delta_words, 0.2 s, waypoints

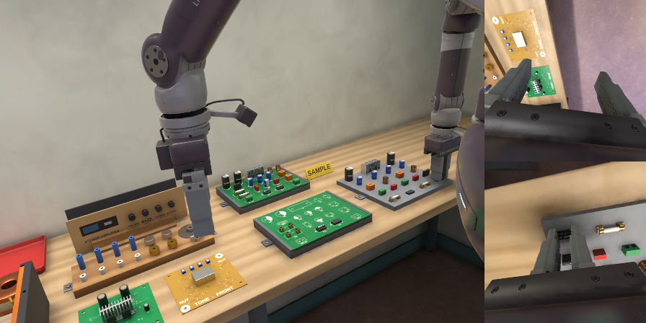R 536 464 915, 0 100 0, -88 0 -47, 19. L -90 247 453, 0 100 0, 15 0 -99, 94. Base. Camera 482, -4 36 93, 99 11 0

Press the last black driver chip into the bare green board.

R up 2 tipaway 0 close 19 L right 0 B500500500
